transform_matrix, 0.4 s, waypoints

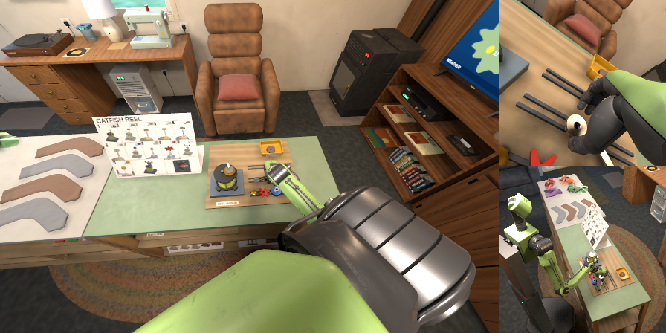R 436 -334 39, 3 -1 -100, 87 -48 3, 44, tips 15 17 124, 24 76 125, 7 76 126, -10 40 66. Base. Head -31 56. Camera 111 -37 759, 48 -29 -83, -51 -86 0
matrix: 0.484 0.875 0.026 0.436 0.875 -0.484 -0.013 -0.334 0.001 0.029 -1.000 0.039; gripper: 0.044; thumb: 0.015 0.017 0.124; index: 0.024 0.076 0.125; middle: 0.007 0.076 0.126; ring: -0.010 0.040 0.066
base: 0.000 0.000 0.000
head: -0.539 0.974

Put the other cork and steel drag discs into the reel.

matrix: 0.466 0.884 0.026 0.437 0.885 -0.466 -0.013 -0.335 0.001 0.029 -1.000 0.026; gripper: 0.031; thumb: 0.015 0.024 0.124; index: 0.024 0.070 0.125; middle: 0.007 0.070 0.126; ring: -0.010 0.040 0.065
head: -0.537 0.973
